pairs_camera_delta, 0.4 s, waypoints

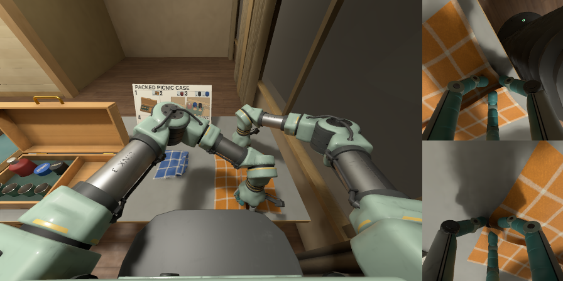R 144 64 743, 0 69 73, -3 73 -69, 23, tips 0 -21 144, 16 10 143, -16 10 143. L 141 256 555, 0 76 65, -3 65 -76, 23, tips 0 22 147, 15 -9 145, -16 -9 144. Base. Head 0 46. Camera 1391, 0 -70 -72

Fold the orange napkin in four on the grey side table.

R: position x=+1 y=+6 z=+1 rotation rx=-0.4 ry=+0.0 rz=+0.0 grip=-9 thumb thumb_x=+0 thumb_y=+5 thumb_z=-1 index index_x=-5 index_y=-3 index_z=-1 middle middle_x=+4 middle_y=-3 middle_z=-1 | L: position x=-1 y=+4 z=+6 rotation rx=-0.5 ry=-0.1 rz=+0.1 grip=-6 thumb thumb_x=+0 thumb_y=-6 thumb_z=+0 index index_x=-2 index_y=+1 index_z=+2 middle middle_x=+1 middle_y=+0 middle_z=+2 | base forward=+0 left=+0 turn_left=+0.0
